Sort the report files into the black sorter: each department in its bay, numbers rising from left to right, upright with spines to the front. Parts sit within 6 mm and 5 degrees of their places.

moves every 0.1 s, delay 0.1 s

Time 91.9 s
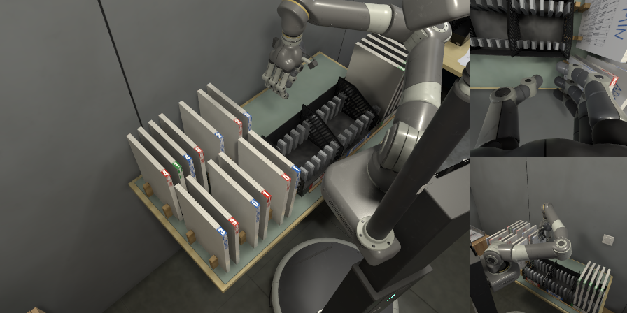C555 R534725476496600495426494433021t500477676i530521678m500521678r470521678e633678479

R443500471e442503510
R443500472e442503506
R443500471e440501501
R443500471e439500496
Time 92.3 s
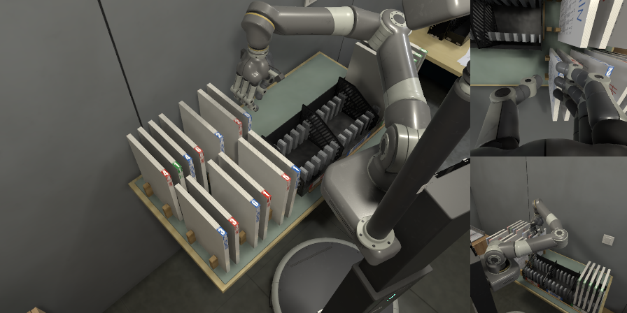C555 R508725463496600495426494433021t500477676i530521678m500521678r470521678e606678483

R443500471e440500492
R443500472e441500488
R443500472e443499484
R443500471e442498479
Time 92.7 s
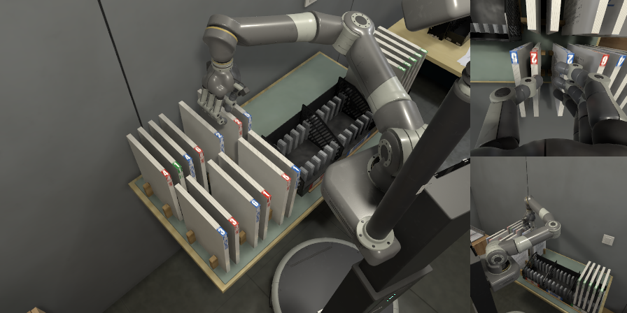C555 R483725450497600495426494433021t500477676i530521678m500521678r470521678e579677479

R443500471e444498475
R443500472e445500471
R444503473e449500468
R446507474e451502465
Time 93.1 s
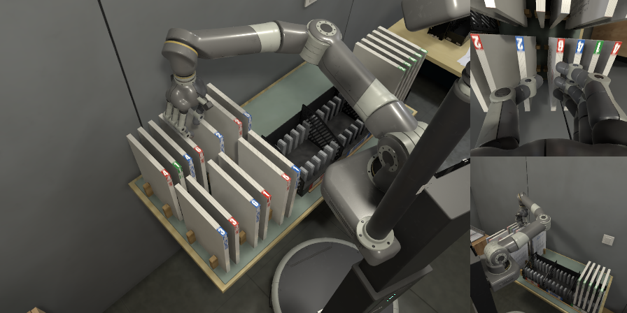C555 R458725437497600495426494433021t500477676i530521678m500521678r470521678e554676468

R454510478501500502500e459505468
R465511483e471507475
R477510491e483506484
R488507496e491505492
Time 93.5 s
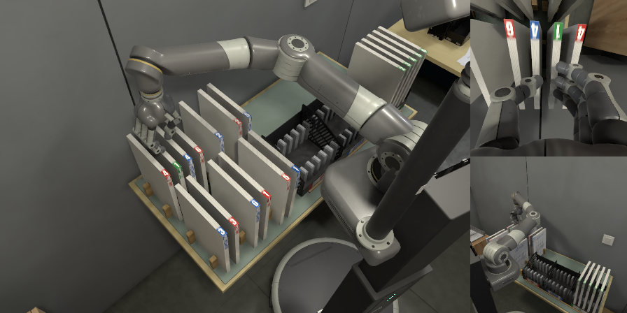C555 R438729426497600495426494433021t500477676i530521678m500521678r470521678e536677453

R494503500e496503497
Re499502500
R500500501
hold
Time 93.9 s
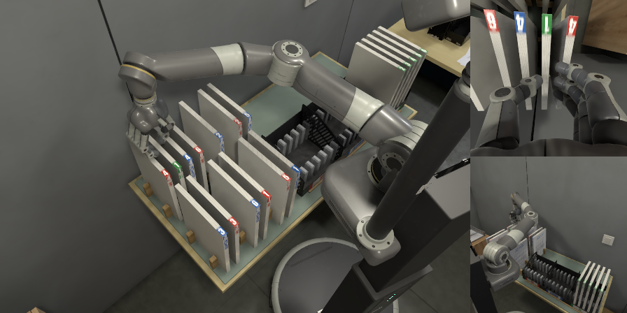C555 R435731425495600496426494433021t500477676i530521678m500521678r470521678e533678451

hold
R502504502
R503508503
R502510502
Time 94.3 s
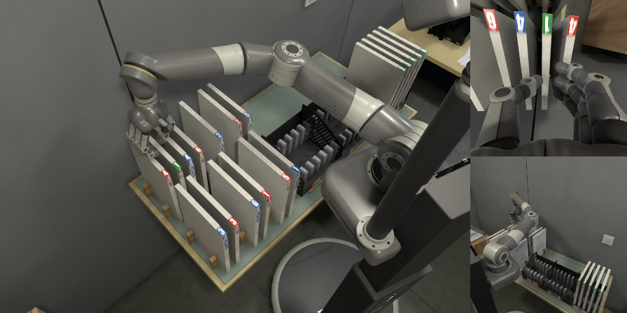C555 R435732425495600496426493433021t500477676i530521678m500521678r470521678e533679451

R501510501
R500509500
R500507500
R501505500
